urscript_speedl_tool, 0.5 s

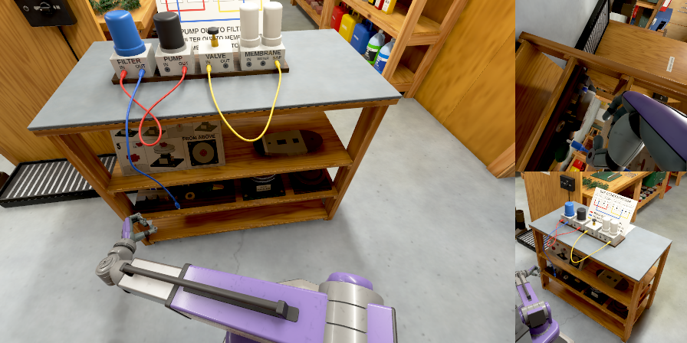R -405 796 429, 54 41 73, -80 0 60, 14, tips 17 25 104, 17 70 105, 6 37 87, -9 31 79, -18 32 70. Base. Camera 1261, 0 76 65, 100 0 0

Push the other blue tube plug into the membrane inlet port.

speedl(in_tool([-0.041, -0.012, 0.132, -0.49, 0.00, -0.23]), a=5)
rq_move(218)
set_thumb([0.000, 0.000, 0.000])
set_index([0.000, 0.000, 0.000])
set_middle([0.000, 0.000, 0.000])
set_ring([0.000, 0.000, 0.000])
set_little([0.000, 0.000, 0.000])
set_base([0.000, 0.000, 0.000])
